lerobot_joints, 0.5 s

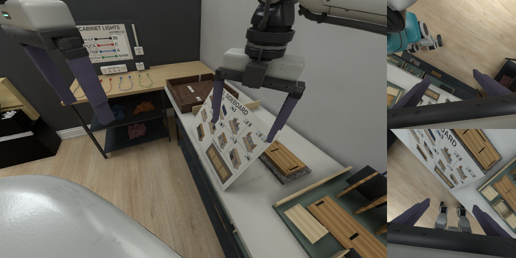R joints 115 -3 -90 68 -66 98 -107, 435 74 1136, 0 0 -100, 0 -100 0, 128. L joints 28 126 6 120 -43 102 -152, 245 367 1204, 0 0 -100, 0 100 0, 128. Torso joints 391. Base. Head 30 42. Camera 142 43 1367, 64 38 -67, 51 -86 0
{"right_j1.pos": 114.9, "right_j2.pos": -3.2, "right_j3.pos": -90.0, "right_j4.pos": 67.9, "right_j5.pos": -66.2, "right_j6.pos": 97.8, "right_j7.pos": -107.2, "right_grip.pos": 100, "left_j1.pos": 27.9, "left_j2.pos": 126.1, "left_j3.pos": 5.7, "left_j4.pos": 120.2, "left_j5.pos": -42.7, "left_j6.pos": 101.8, "left_j7.pos": -152.1, "left_grip.pos": 100, "t1.pos": 390.9, "forward.pos": 0.0, "left.pos": 0.0, "turn_left.pos": 0.0, "pan.pos": 30.4, "tilt.pos": 41.8}

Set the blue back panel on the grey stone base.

{"right_j1.pos": 115.0, "right_j2.pos": -3.3, "right_j3.pos": -90.0, "right_j4.pos": 67.9, "right_j5.pos": -66.2, "right_j6.pos": 97.8, "right_j7.pos": -107.2, "right_grip.pos": 100, "left_j1.pos": 28.1, "left_j2.pos": 126.1, "left_j3.pos": 5.7, "left_j4.pos": 120.3, "left_j5.pos": -42.7, "left_j6.pos": 101.8, "left_j7.pos": -152.1, "left_grip.pos": 100, "t1.pos": 390.9, "forward.pos": 0.0, "left.pos": 0.0, "turn_left.pos": -16.9, "pan.pos": 30.4, "tilt.pos": 41.8}
